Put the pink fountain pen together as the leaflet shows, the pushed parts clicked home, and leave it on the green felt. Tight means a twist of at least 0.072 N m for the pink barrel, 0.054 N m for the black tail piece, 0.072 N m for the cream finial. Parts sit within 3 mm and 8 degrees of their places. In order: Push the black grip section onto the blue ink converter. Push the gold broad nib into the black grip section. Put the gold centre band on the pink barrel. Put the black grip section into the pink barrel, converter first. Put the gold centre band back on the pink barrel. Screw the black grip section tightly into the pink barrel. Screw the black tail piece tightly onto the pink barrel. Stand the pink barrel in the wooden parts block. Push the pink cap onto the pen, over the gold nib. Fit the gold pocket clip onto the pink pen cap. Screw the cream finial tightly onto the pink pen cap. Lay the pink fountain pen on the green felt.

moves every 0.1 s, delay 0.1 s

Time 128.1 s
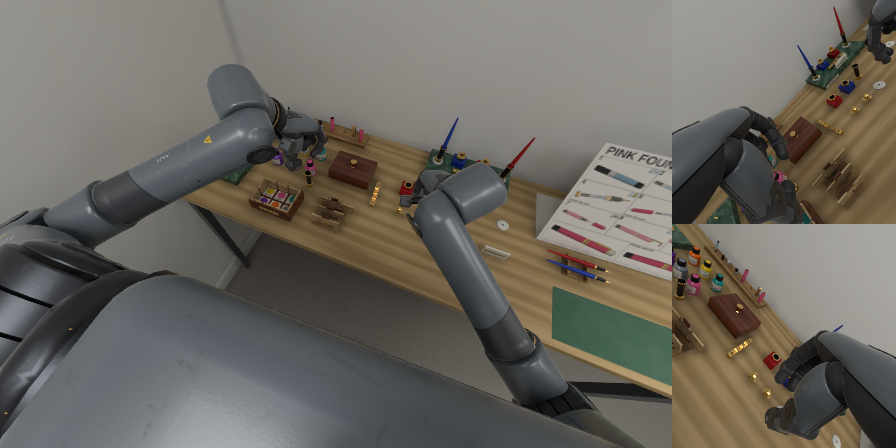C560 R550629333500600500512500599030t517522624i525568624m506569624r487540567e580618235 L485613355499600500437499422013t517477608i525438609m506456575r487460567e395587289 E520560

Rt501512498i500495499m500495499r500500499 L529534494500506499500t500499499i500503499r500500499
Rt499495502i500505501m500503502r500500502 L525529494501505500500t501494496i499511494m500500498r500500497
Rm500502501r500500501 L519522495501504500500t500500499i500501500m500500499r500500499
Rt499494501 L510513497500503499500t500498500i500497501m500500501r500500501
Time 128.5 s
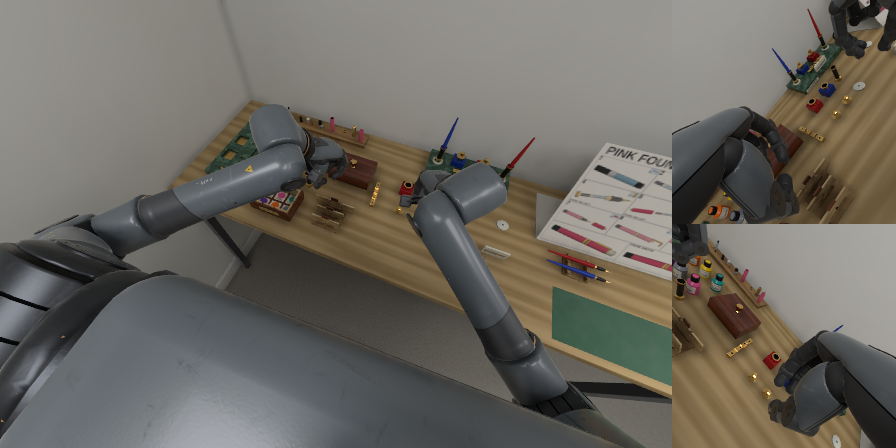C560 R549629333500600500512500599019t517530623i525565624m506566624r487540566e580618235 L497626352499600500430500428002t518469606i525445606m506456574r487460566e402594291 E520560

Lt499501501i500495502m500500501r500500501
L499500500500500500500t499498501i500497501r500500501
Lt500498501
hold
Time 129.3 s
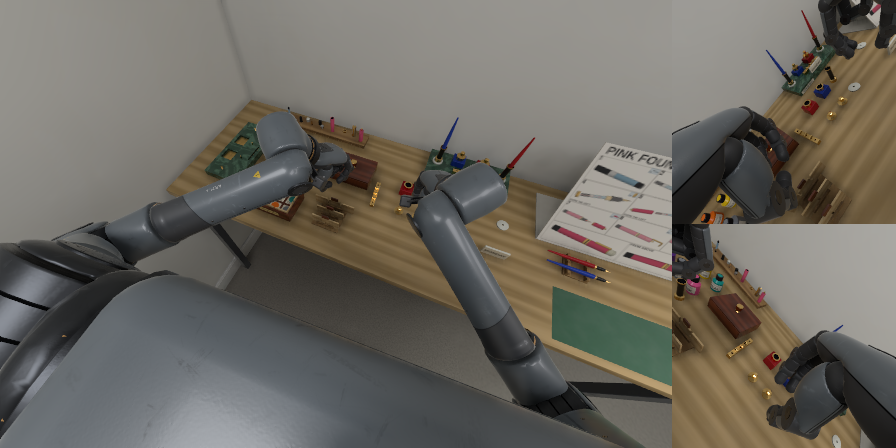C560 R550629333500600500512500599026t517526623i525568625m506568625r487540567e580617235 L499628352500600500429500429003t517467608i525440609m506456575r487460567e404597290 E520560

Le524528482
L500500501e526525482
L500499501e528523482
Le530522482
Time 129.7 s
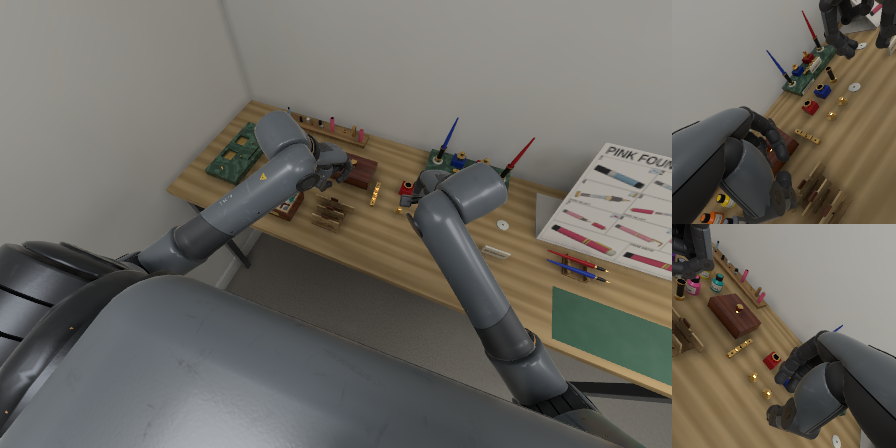C560 R549629333500600500512500599026t517526623i525568625m506568625r487540567e580618235 L498629352500600500429500429002t517467608i525440609m506456575r487460567e415610282 E520560

Le526517485
hold
hold
hold
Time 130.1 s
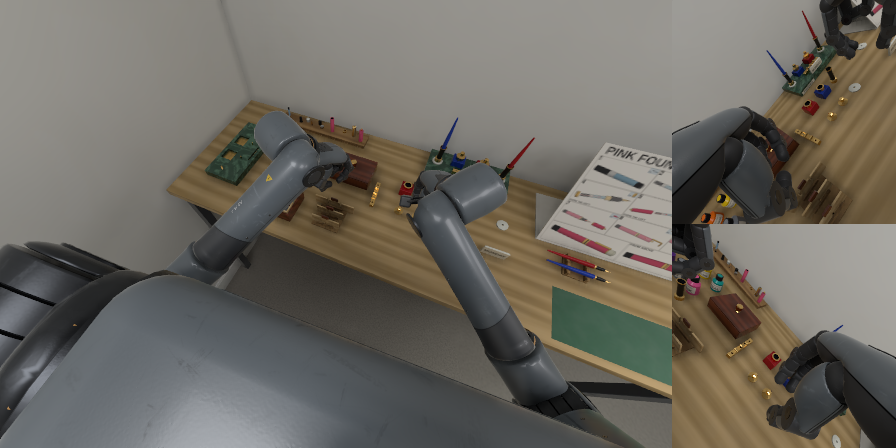C560 R549629333500600500512500599026t517526623i525568625m506568625r487540567e579618235 L498629352500600500429500429002t517467608i525440609m506456575r487460567e424617276 E520560

hold
hold
B500500501
B500500506
B501500514
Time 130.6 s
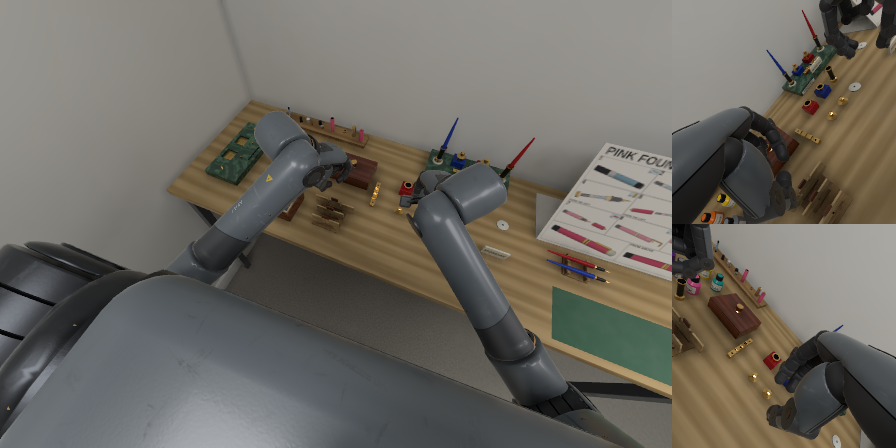C560 R550629333500600500512500599026t517526623i525568625m506568625r487540567e580618235 L498629352500600500429500429002t517467608i525440609m506456575r487460567e424617277 E520560

B502500523
R499500501 B502500531
B502500537
R499500500500499500500 L499500500 B503500544
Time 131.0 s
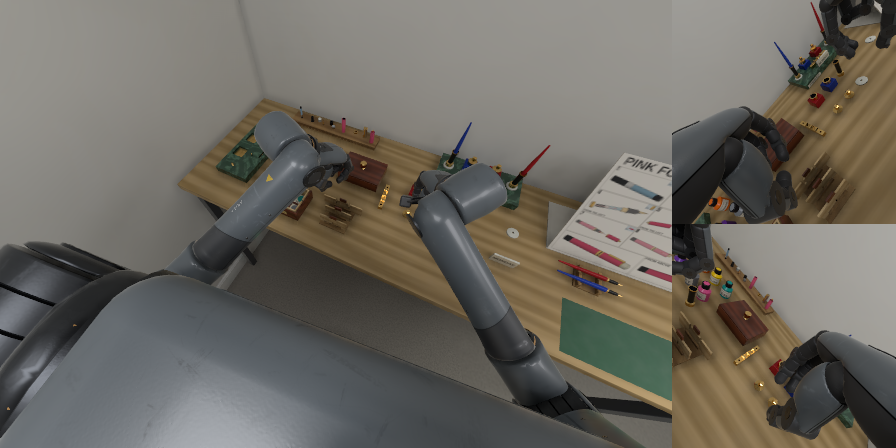C560 R549629333500600500512500599026t517526623i525568625m506568625r487540567e580618235 L498629352500600500429500429002t517467608i525440609m506456575r487460567e424617277 E520560

B504500551
R499500500 L499500500 B504500557
B504500562
B504500567
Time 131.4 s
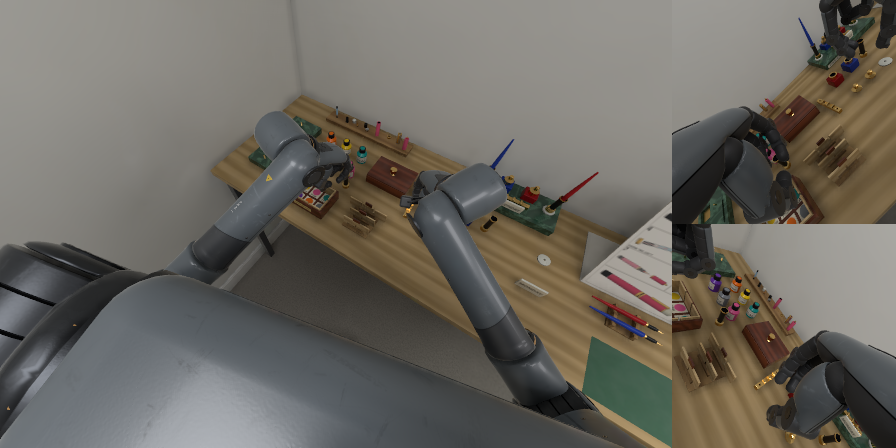C560 R549629334500600500511500599026t517526623i525568625m506568625r487540567e579618235 L498629352500600500429500429002t517467608i525440609m506456575r487460567e424616277 E520560

R499499500 B504500572
B505500576
B505500579
L499500500 B506500581
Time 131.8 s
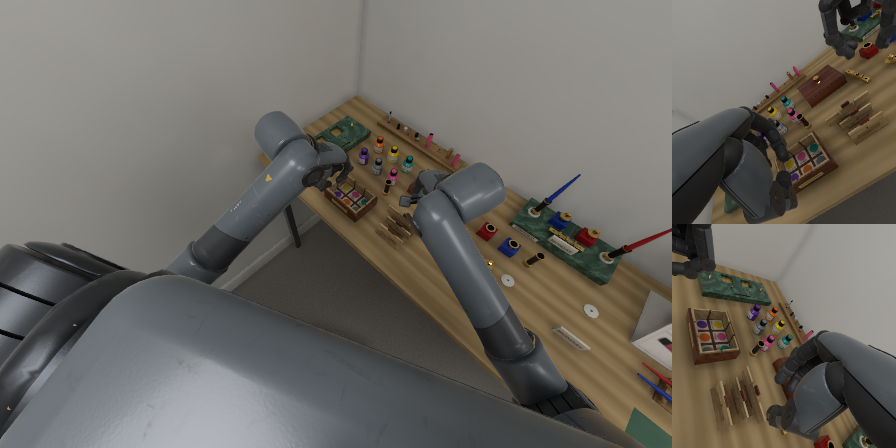C560 R549629334500600500511500599026t517526623i525568625m506568625r487540567e580618235 L498629352500600500429500429002t517467608i525440609m506456575r487460567e424616277 E520560

B506501583
B506501584
L500500500500499500500 B505501584
B505501583
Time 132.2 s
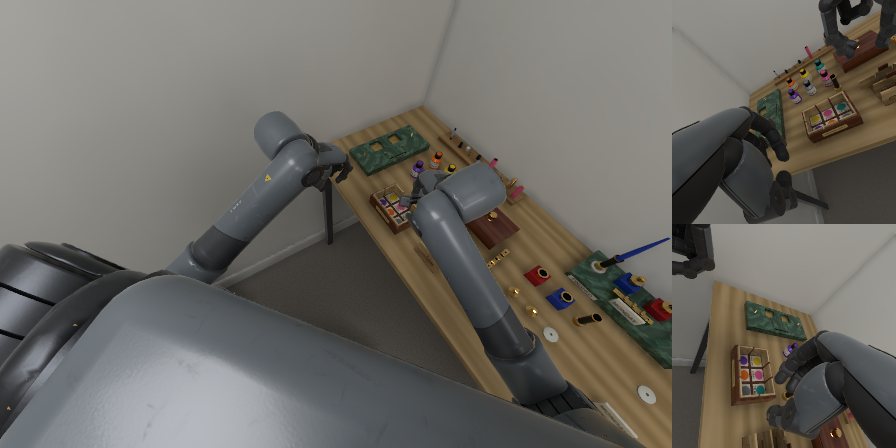C560 R549629334500600500511500599026t517526623i525568625m506568625r487540567e579618235 L498629352500600500429500429002t517467608i525440609m506456575r487460567e424616276 E520560

B505501581
B505501579
B505501574
B505500570
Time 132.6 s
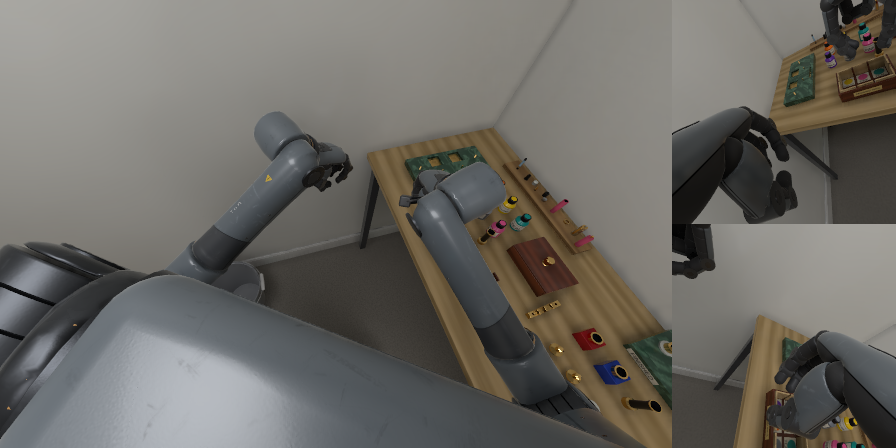C560 R549629334500600500511500599026t517526623i525568625m506568625r487540567e580617235 L498629352500600500430500429002t517467608i525440609m506456575r487460567e424617276 E520560

B505500567
B504500562
B503500556
B503500548
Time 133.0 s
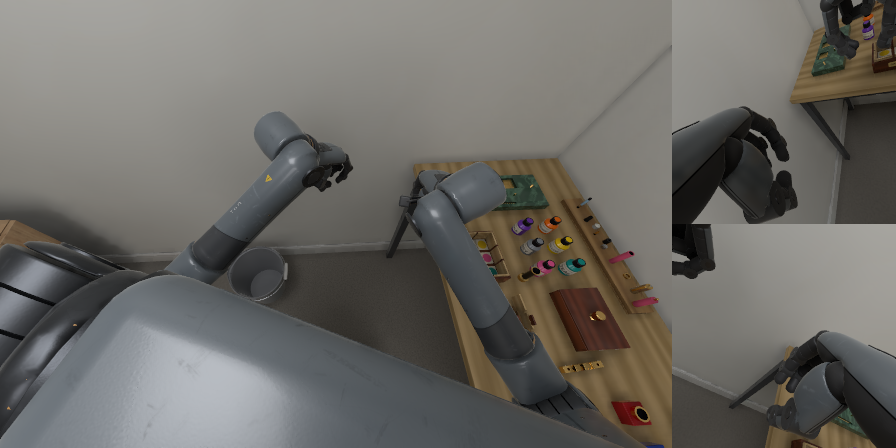C560 R549629334500600500511500599026t517526623i525568625m506568625r487540567e580617235 L498629352500600500430500429002t517467608i525440609m506456575r487460567e424617276 E520560

R501500499 L501499499 B503500542
B502500535
B502500528
L501500499 B502500520
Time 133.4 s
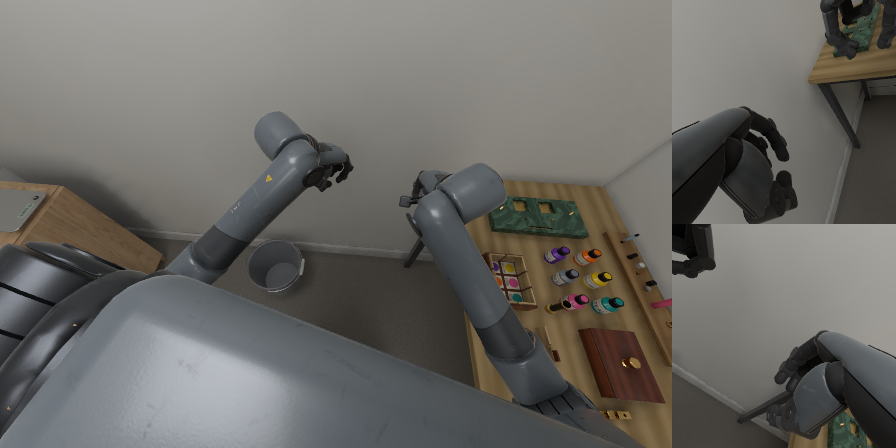C560 R549629334500600500511500599026t517526623i525568625m506568625r487540567e580617235 L498629352500600500430500429002t517467608i525440609m506456575r487460567e424617276 E520560

L501500500500501500500 B501500512
R501500499 L501500500
B503500496
R501499499 B509500487
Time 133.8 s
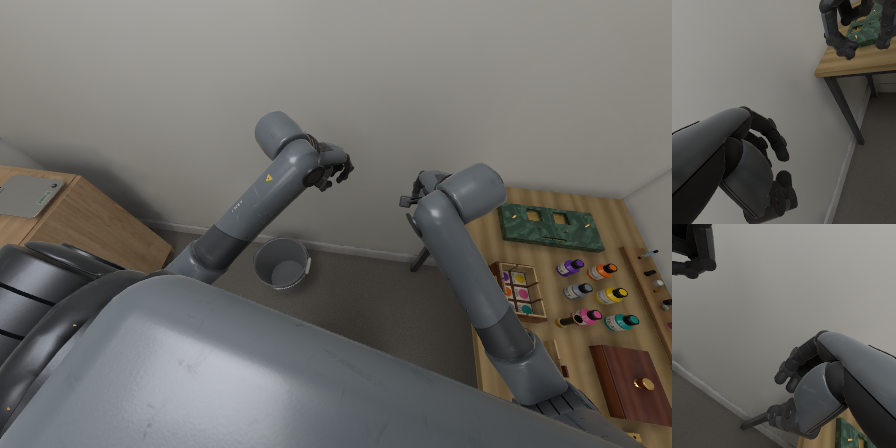C560 R549629333500600500511500599026t517526623i525568625m506568625r487540567e580618235 L499629352500600500429500429002t517467608i525440609m506456575r487460567e425616276 E520560

R501500501 B515500476
L502502503500500500500 B521500466
R503502502500501500500 B526499457
L502501501 B532499449
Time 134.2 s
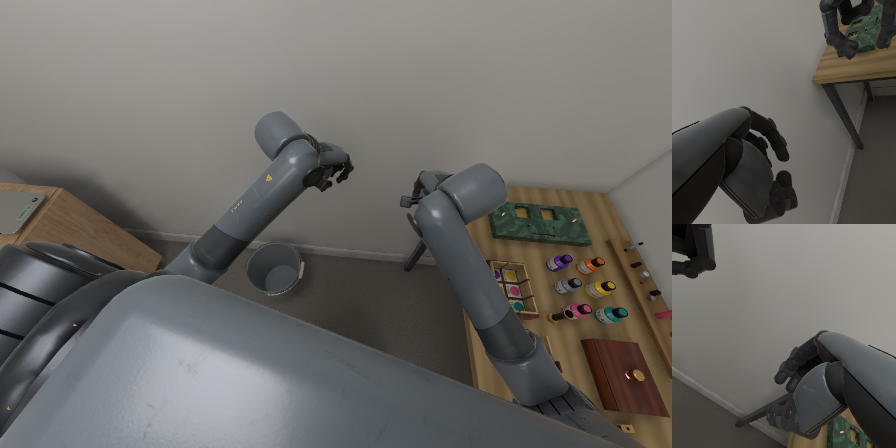C560 R550629334500600500512500599026t517526623i525568625m506568625r487540567e580618235 L499628352500600500429500429002t517467608i525440609m506456575r487460567e425617277 E520560

B537498442
L502500500 B541498437
B544497431
L502500501 B547497427
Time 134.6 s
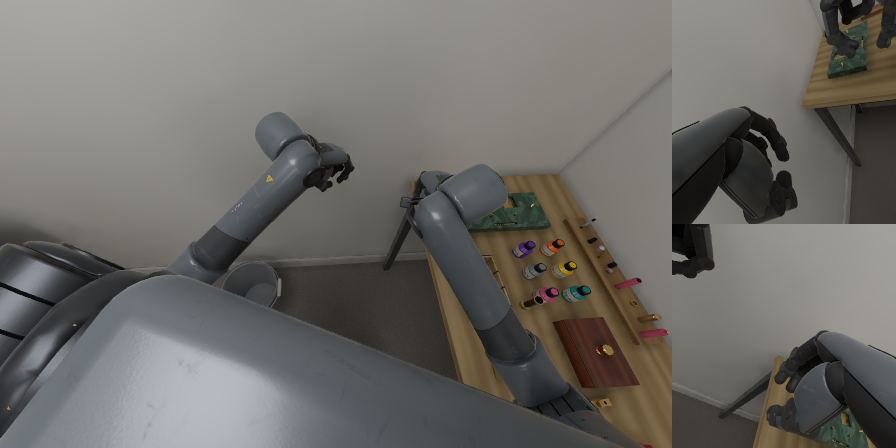C560 R550629333500600500512500599026t517526623i525568625m506568625r487540567e580618235 L499629352500600500429500429002t517467608i525440609m506456575r487460567e425617277 E520560

B549496423
B551496422
B552496420
B552496421
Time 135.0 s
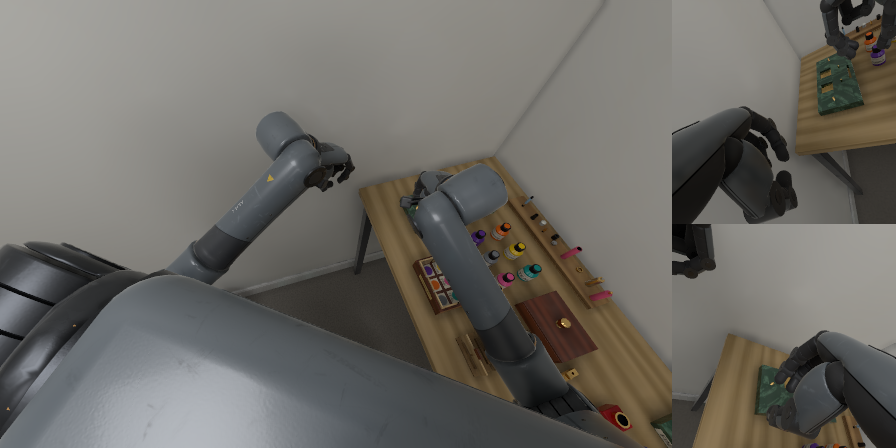C560 R550629333500600500512500599026t517526623i525568625m506568625r487540567e580618234 L499629352500600500429500429002t517467608i525440609m506456575r487460567e425617277 E520560

B552496421
B551496423
B549496426
B546496430
